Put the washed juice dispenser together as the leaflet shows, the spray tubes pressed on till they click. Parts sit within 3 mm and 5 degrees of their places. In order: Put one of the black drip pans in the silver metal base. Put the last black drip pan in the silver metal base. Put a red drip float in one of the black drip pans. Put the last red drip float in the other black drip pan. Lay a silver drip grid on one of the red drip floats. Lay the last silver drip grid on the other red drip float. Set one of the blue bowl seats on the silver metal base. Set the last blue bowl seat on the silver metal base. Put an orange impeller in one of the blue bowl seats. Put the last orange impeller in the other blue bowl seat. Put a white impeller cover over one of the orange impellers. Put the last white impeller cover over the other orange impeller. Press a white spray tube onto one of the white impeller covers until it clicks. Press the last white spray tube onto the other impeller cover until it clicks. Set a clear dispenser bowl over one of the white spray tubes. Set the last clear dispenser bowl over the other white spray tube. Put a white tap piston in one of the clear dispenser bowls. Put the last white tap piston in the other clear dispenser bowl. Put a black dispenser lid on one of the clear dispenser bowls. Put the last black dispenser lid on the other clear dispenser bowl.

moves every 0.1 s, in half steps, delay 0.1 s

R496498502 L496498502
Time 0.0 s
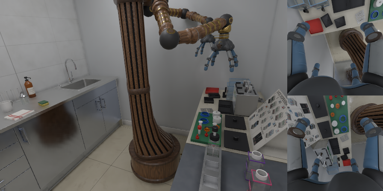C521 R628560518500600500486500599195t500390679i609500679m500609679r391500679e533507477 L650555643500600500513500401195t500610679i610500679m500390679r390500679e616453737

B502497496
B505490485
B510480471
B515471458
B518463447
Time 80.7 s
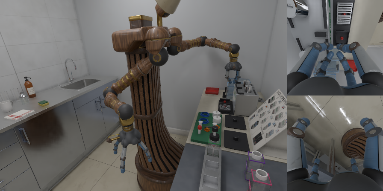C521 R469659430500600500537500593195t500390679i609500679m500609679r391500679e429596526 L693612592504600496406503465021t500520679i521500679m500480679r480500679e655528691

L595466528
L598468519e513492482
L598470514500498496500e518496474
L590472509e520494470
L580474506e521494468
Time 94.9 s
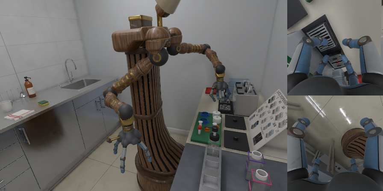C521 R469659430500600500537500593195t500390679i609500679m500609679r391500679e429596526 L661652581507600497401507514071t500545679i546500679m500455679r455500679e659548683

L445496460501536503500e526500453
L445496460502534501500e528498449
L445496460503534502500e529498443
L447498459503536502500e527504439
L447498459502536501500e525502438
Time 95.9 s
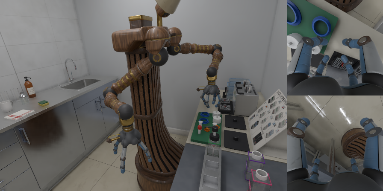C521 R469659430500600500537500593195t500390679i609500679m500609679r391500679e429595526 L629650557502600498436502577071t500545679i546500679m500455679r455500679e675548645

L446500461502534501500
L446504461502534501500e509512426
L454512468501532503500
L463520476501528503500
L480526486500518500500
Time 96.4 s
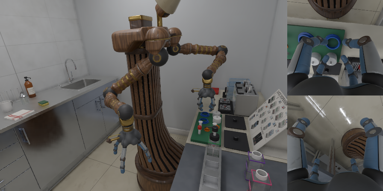C521 R469659430500600500537500593195t500390679i609500679m500609679r391500679e429596526 L616653547500600500463500593071t500545679i546500679m500455679r455500679e676551625

L495526497500508500500
L498518503
L498510503
hold
hold
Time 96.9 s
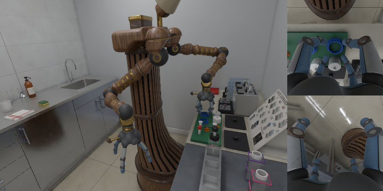C521 R469659430500600500537500593195t500390679i609500679m500609679r391500679e429596526 L615658546500600500467500594071t500545679i546500679m500455679r455500679e676553623

hold
hold
L501500503
L502500504
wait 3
L499514502
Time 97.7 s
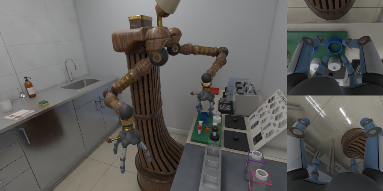C521 R469659430500600500537500593195t500390679i609500679m500609679r391500679e429596526 L615658546500600500466500594071t500545679i546500679m500455679r455500679e676553623

L499526502t500498500i497500500m500503500r502500500
L499524502t500492500i494500500m500505500r508500500
L499516502t500495500r504500500
L498510503t500495500i494500500m500505500r505500500
Lt500496500i495500500m500505500r505500500
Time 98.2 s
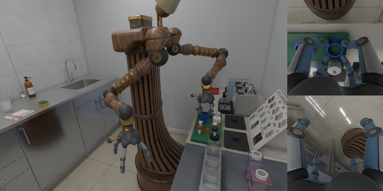C521 R469659430500600500537500593195t500390679i609500679m500609679r391500679e429596526 L616663546500600500466500594062t500540679i541500679m500459679r460500679e676556622

Lt500499500i499500500m500502500r501500500
Lt500496499i492500497m501508498r507500498
Lt500491496i485500494m500514494r514500494
Lt500488495i481500492m500519492r519500492
hold
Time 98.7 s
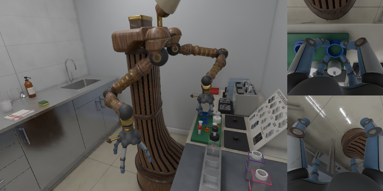C521 R469659430500600500537500593195t500390679i609500679m500609679r391500679e429596526 L615663546500600500467500594055t500536678i538500679m499462679r462500679e675556623

hold
L501490503
L502478504500498500500e502490508
L512460507500490500500e503484523
L525444513500480500500
L546436520500472500500
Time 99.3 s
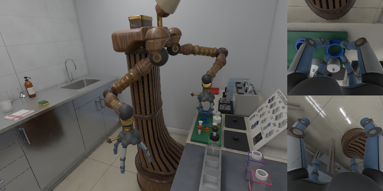C521 R469659430500600500537500593195t500390679i609500679m500609679r391500679e429596526 L618657547500600500461500592055t500536678i538500679m499462679r462501679e676552627

L564434526500466500500
L574436532500464500500
L580440534500464500500e490458580
L581446532500464500500
L583448533500464500500
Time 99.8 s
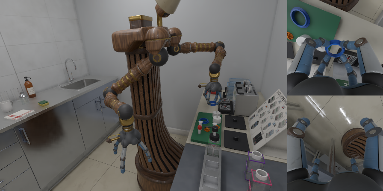C521 R469659430500600500537500593195t500390679i609500679m500609679r391500679e429596526 L635641553500600500436500577054t500536678i538500679m499462679r462501679e675541645

L584450534500466500500
L584450534501466498500
L584450534501464498500
L584450534500464500500
L584450534500466500500
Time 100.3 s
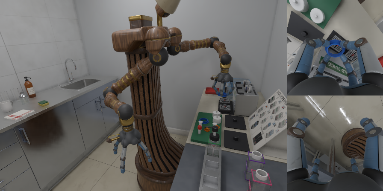C521 R469659430500600500537500593195t500390679i609500679m500609679r391500679e429595526 L661625564500600500412500547054t500536678i538500679m499462679r462501679e669528666

L583452533501466498500
L583452533501464498500e484476530
L583450533500464500500e486480524
L583450536500464500500e487480522
L584450534501466498500
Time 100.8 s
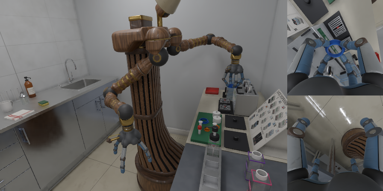C521 R469659430500600500537500593195t500390679i609500679m500609679r391500679e429596526 L682613572499600500402499518054t500536678i538500679m499462679r462501679e665523673

L584454534501466498500
L584458534501464498500
L586462535501466498500
L586470532501466498500
L568496527501472498500
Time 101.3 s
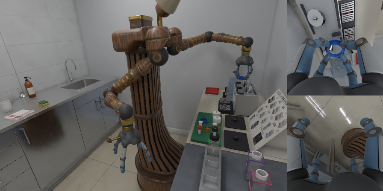C521 R469659430500600500537500593195t500390679i609500679m500609679r391500679e429595526 L710600582499600500402499480054t500536678i538500679m499462679r462501679e664517674

L546520520501478498500
L522532511499488497500
L503530502499496497500
L496520500
L496510500
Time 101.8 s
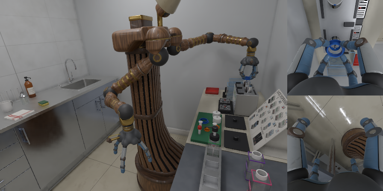C521 R469659430500600500537500593195t500390679i609500679m500609679r391500679e429595526 L719605586499600500406499466054t500536678i538500679m499462679r462501679e665520674

L497504501
hold
hold
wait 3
L497496498
hold
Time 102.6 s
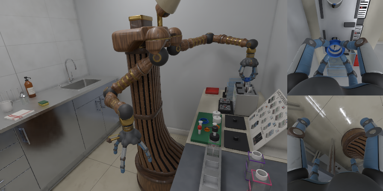C521 R469659430500600500537500593195t500390679i609500679m500609679r391500679e429595526 L719607586500600500406500467054t500536678i538500679m499462679r462501679e665521674

hold
hold
L498506499
L498514499
L498518499
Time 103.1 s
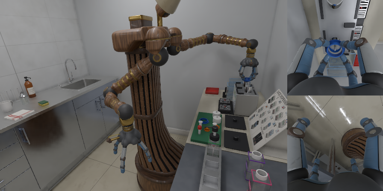C521 R469659430500600500537500593195t500390679i609500679m500609679r391500679e429595526 L718607585500600500406500467054t500536678i538500679m499462679r462501679e665521674

L497518501
L497526501
L497534501
L497536501
L497534501
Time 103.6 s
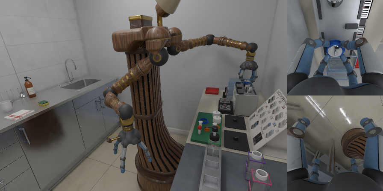C521 R469659430500600500537500593195t500390679i609500679m500609679r391500679e429595526 L718614585500600500406500467054t500536678i538500679m499462679r462501679e665525673

L497526501
L497516501
L498506499
hold
hold
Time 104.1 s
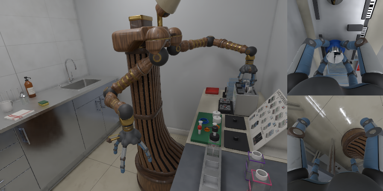C521 R469659430500600500537500593195t500390679i609500679m500609679r391500679e429595526 L718621585500600500406500467054t500536678i538500679m499462679r462501679e666528673

Lm501518493r518499493
L497500501t500493497i487500495m501513495r513499495
Lt500501499i497500498m501503498r504499498
Lt500506501i504500500m501497500r497499500
Lt500506501i505500500m501496500r496499500
Lt500505501m500495500r495499500
L497496501t500503500i504500500m500495500r494500500
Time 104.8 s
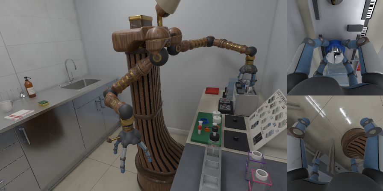C521 R469659430500600500537500593195t500390679i609500679m500609679r391500679e429595526 L718621585500600500406500467062t500541679i541500679m500459679r459500678e666528673

L499484502i502500500m500497500r497500500
L499466502
L497450501r501500500
L497444501t500502500i502500500m500498500r499500500
L498450499500502500500
